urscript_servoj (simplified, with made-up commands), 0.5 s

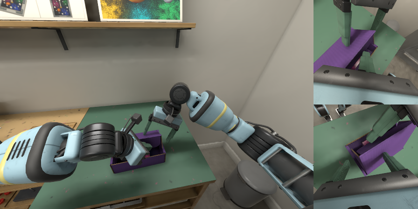R joints 94 29 -53 98 87 -96 -106, 512 -85 117, -8 42 -90, 23 89 39, 97. L joints 109 29 -83 121 60 -61 32, 464 -39 117, 34 -57 -75, -89 -46 -5, 0. Torso joints 383. Base. Head -12 34. Camera 209 -19 485, 81 -17 -56, -21 -98 0
right: servoj([1.6367, 0.5070, -0.9254, 1.7037, 1.5155, -1.6781, -1.8460])
right: rq_move(31)
left: servoj([1.8976, 0.5004, -1.4558, 2.1062, 1.0461, -1.0707, 0.5592])
left: rq_move(255)
set_torso([0.383])
set_base([0.000, 0.000, 0.0000])
set_head([-0.2110, 0.5904])

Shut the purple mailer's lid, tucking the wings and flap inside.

right: servoj([1.5675, 0.5781, -0.9414, 1.8875, 1.3534, -1.5628, -1.8388])
right: rq_move(32)
left: servoj([1.8755, 0.5197, -1.4867, 2.1163, 1.0017, -1.0461, 0.5704])
set_base([0.000, 0.000, 0.0001])
set_head([-0.2096, 0.5904])
